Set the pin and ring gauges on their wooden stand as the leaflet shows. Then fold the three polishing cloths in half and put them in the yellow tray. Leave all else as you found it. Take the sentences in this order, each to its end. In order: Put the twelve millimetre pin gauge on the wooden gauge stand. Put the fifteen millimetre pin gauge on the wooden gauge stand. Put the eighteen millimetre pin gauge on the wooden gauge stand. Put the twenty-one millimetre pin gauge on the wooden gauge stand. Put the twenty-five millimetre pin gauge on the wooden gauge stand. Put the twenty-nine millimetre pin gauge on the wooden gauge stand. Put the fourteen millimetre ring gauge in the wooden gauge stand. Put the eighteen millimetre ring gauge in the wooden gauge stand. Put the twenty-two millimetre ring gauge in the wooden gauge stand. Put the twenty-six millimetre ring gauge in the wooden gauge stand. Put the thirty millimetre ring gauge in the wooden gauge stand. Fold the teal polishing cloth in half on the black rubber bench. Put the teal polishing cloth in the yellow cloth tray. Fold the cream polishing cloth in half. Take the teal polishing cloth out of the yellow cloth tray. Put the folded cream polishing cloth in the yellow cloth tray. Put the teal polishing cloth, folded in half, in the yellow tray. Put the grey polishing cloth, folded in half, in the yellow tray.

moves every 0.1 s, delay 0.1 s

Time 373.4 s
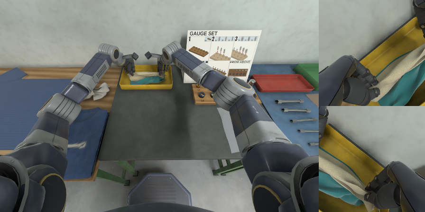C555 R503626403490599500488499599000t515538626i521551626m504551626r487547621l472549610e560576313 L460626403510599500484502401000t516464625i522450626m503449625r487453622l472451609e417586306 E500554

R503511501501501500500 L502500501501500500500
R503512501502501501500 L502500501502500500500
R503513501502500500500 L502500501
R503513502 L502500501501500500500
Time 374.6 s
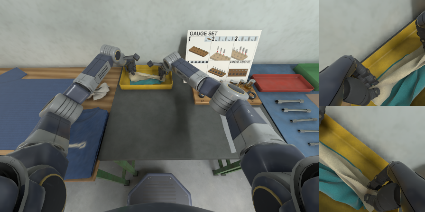C555 R504637405490599504488495599012t515533625i521559628m504562626r486561623l471564611e558582312 L462626405510599504484505401000t516464625i522450626m503449625r487453622l472451609e418587306 E500554

Rt500494500i500509498r501506499l501506499
Rt500499500i500504500
hold
hold
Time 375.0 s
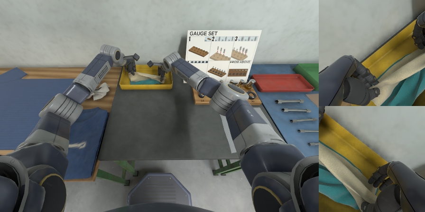C555 R504637405490599504488495599041t515519624i521575625m504574625r487574622l472576609e558582312 L462626405510599504484505401000t516464625i522450626m503449625r487453622l472451609e418587306 E500554

hold
R501499499
hold
hold
R500498498
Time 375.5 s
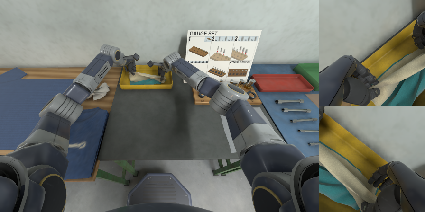C555 R505637405490599504488495599040t515519624i521574626m504574625r487574622l472577609e558581312 L462626405510599504484505401000t516464625i522450626m503449625r487453622l472451609e418587306 E500554

R502494497
R504489496
R505484496e507492502
R506480495
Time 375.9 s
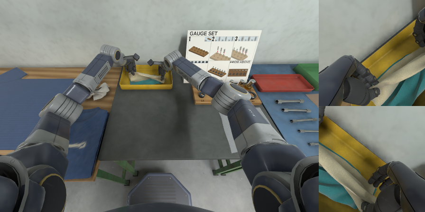C555 R505634405490599504488495599040t515519624i521574626m504574625r487574622l472577609e560581312 L462626405510599504484505401000t516464625i522450626m503449625r487453622l472451609e418587306 E500554

R506478495
R506479495
R504482495
R503487496
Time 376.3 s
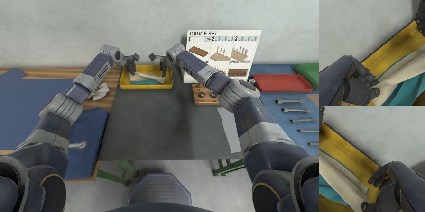C555 R508625403490599504488495599040t515519624i521574626m504574625r487574622l472577609e565578312 L462626405510599504484505401000t516464625i522450626m503449625r487453622l472451609e418587306 E500554

R502493498
hold
R501499499
hold
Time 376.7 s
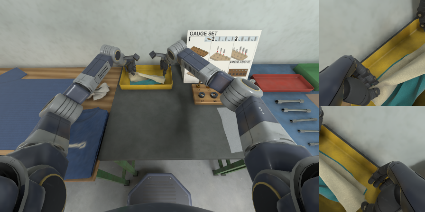C555 R508623403490599504488495599040t515519624i521574626m504574625r487574622l472577609e566577312 L462626405510599504484505401000t516464625i522450626m503449625r487453622l472451609e418587306 E500554

hold
hold
L501496499501500501500
L503492499501500502500
L504488500502499502500
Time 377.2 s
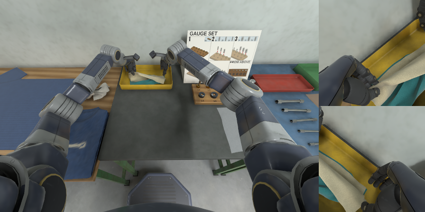C555 R508622403490599504488495599040t515519624i521574626m504575625r487574622l472577609e566577312 L462626405510599504484506401000t516464625i522450626m503449625r487453622l472451609e418587306 E500554

L505486500502500503500
L505484499502500504500
L506483499502500504500
L506483500502500503500
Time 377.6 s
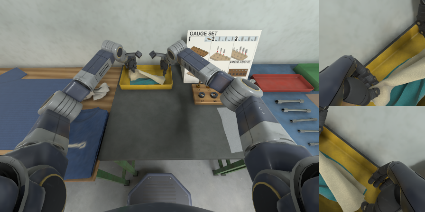C555 R508622403490599504488495599040t515519624i521574626m504575625r487574622l472577609e566577312 L463620405505600507484508402000t516464625i522450626m503449625r487453622l472451609e419584307 E500554

L505485500502500503500e502489505
L504488500501500503500
L503491500501499502500
L502495499
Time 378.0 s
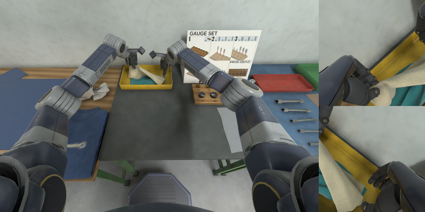C555 R508622403490599504488495599040t515519624i521574626m504574625r487574622l472577609e566577312 L465614406501600510484510402000t516464625i522450626m503449625r487453622l472451609e419580309 E500554

hold
hold
hold
hold
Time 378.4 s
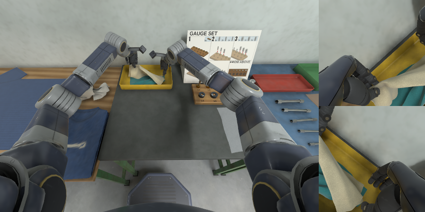C555 R508622403490599504488495599040t515519624i521574626m504575625r487574622l472577609e566577312 L465613406500599510484510402000t516464625i522450626m503449625r487453622l472451609e419580310 E500554

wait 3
R502497497 L502494498
R503494496 L503487498501500500500
R505490494 L505479497
R505489493 L506475497502500500500
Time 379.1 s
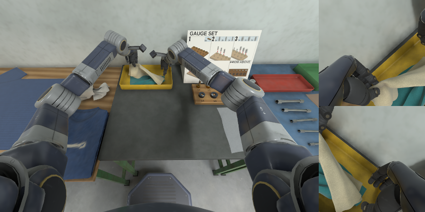C555 R509621402490599504488495599040t515519624i521574626m504574625r487574622l472577609e567576312 L466611406500599511484510402000t516464625i522450626m503449625r487453622l472451609e420579310 E500554

R505491494 L508472497
R503493495 L508470497502501500500
R502496497 L507470496
L506470495501500500500e502484504
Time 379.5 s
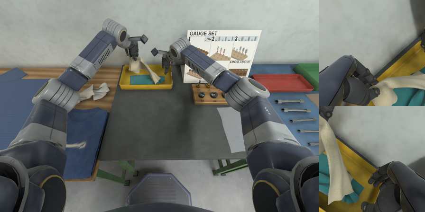C555 R510618400490599504488495599040t515519624i521574626m504574625r487574622l472577609e570576312 L469599405500599513484513402000t516464625i522450626m503449625r487453622l472451609e420574311 E500554

L505470493502500500500e499483503
L503471490502500500500
L500472488502500500500
L499473486
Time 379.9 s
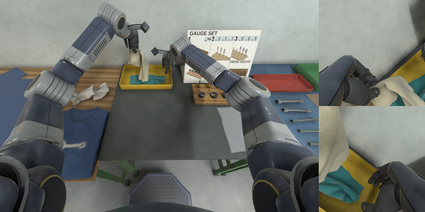C555 R511617400490599504488495599040t515519624i521574626m504574625r487574622l472577609e570576311 L471586403500599516484515403000t516464625i522450626m503449625r487453622l472451609e419568312 E500554

L498474483502500500500
L497474482
L496477480502500500500
L497481478
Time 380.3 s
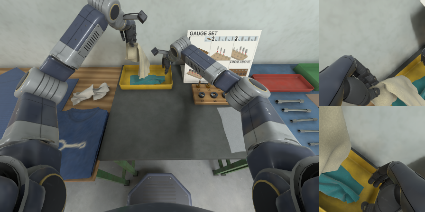C555 R511617400490599504488495599040t515519624i521574626m504575625r487574622l472577609e570576312 L470575396500598519484518403000t516464625i522450626m503449625r487453622l472451609e415564311 E500554

L495486476e489494495
L495489474499500500500
L494493472
L494497471498500500500
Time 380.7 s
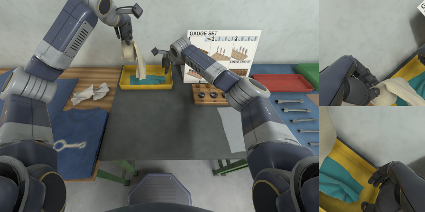C555 R511617400490599504488495599040t515519624i521574626m504574625r487574622l472577609e570576312 L468568386500598520484519403000t516464625i522450626m503449625r487453622l472451609e410563308 E500554

L494499470
L495499469498500500500
L494499469e488502491
L494500469498500500500e487501490
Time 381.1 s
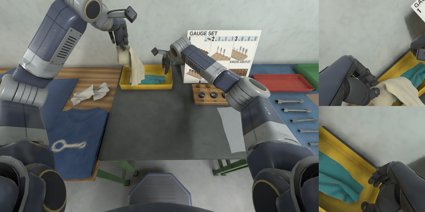C555 R511617400490599504488495599040t515519624i521574626m504574625r487574622l472577609e570576312 L465567374500598518484518403000t516464625i522450626m503449625r487453622l472451609e404565305 E500554

L494499471
L495499474
L496499479499500500500
L498500484
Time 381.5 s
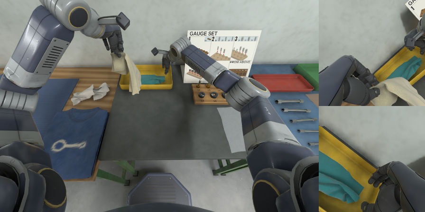C555 R511617400490599504488495599040t515519624i521574626m504574625r487574622l472577609e570576312 L462567362500599517484516403000t516464625i522450626m503449625r487453622l472451609e399566300 E500554

L500500491
L500499497499500500500
hold
hold
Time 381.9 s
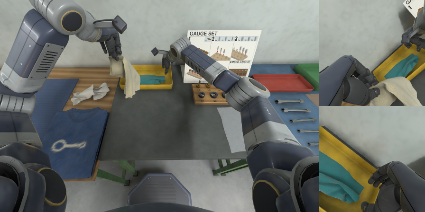C555 R511617400490599504488495599040t515519624i521574626m504574625r487574622l472577609e570576312 L461568357500599515484515402000t516464625i522450626m503449625r487453622l472451609e398567299 E500554

hold
hold
hold
hold
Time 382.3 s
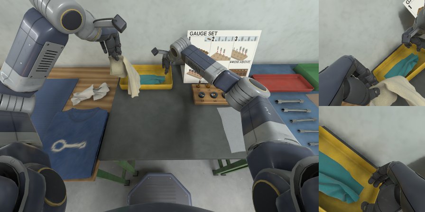C555 R511617400490599504488495599040t515519624i521574626m504574625r487574622l472577609e570576312 L461568358500599515484515402000t516464625i522450626m503449625r487453622l472451609e398567299 E500554

hold
hold
hold
hold
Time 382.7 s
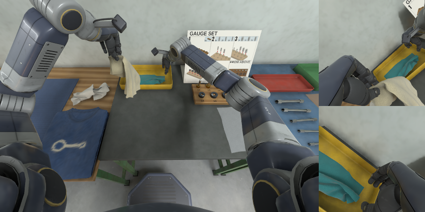C555 R511617400490599504488495599040t515519624i521574626m504575625r487574622l472577609e570576312 L461567358500599515484515402000t516464625i522450626m503449625r487453622l472451609e398567299 E500554

hold
hold
hold
hold
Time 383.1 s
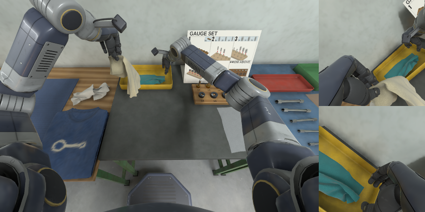C555 R511617400490599504488495599040t515519624i521574626m504574625r487574622l472577609e570576312 L461567358500599515484515402000t516464625i522450626m503449625r487453622l472451609e398567299 E500554

hold
hold
hold
hold
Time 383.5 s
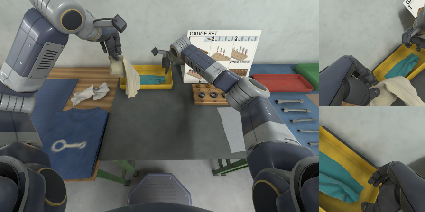C555 R511617400490599504488495599040t515519624i521574626m504574625r487574622l472577609e570576312 L461567358500599515484515402000t516464625i522450626m503449625r487453622l472451609e398567299 E500554

hold
hold
hold
hold
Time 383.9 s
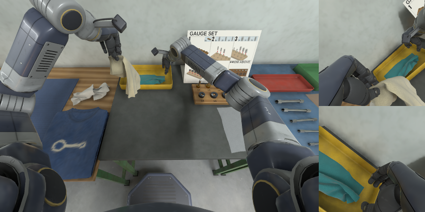C555 R511617400490599504488495599040t515519624i521574626m504574625r487574622l472577609e570576312 L461567358500599515484515402000t516464625i522450626m503449625r487453622l472451609e398567299 E500554

hold
hold
hold
hold
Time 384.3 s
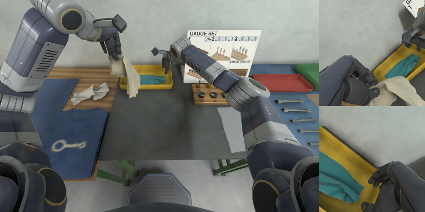C555 R511617400490599504488495599040t515519624i521574626m504574625r487574622l472577609e570576312 L461567358500599515484515402000t516464625i522450626m503449625r487453622l472451609e398567299 E500554

hold
hold
hold
R497504500500502499500t500503500i500497500m500498500r500497500l500497500
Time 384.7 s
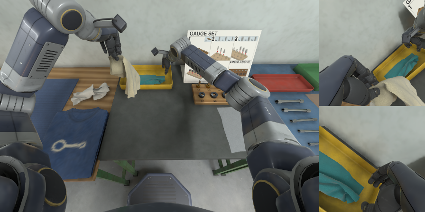C555 R511617400490599504488495599040t515519624i521574626m504574625r487574622l472577609e570576312 L461567358500599515484515402000t516464625i522450626m503449625r487453622l472451609e398567299 E500554

R493511501500505498500t500506500i500494500m500495500r500495500l500495500
R489517501499508497500r500495500e479498505
R487521503498510496500t500501500i500498500m499500500
R486522504498510496500t500505499i500496499m500499500
